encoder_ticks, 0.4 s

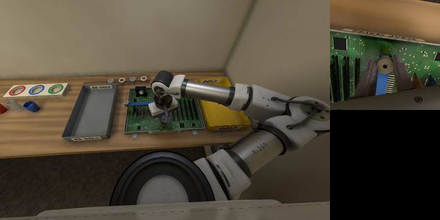R joints 72 96 -90 140 -85 85 -135, 554 -8 898, 0 0 -100, -38 92 0, 25. Torso joints 629. Base. Head -2 54. Camera 243 -3 1410, 58 -2 -81, -4 -100 0
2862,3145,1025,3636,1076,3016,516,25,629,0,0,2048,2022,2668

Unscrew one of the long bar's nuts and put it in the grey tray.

2866,3137,1035,3640,1072,3025,172,19,629,0,0,2048,2022,2668
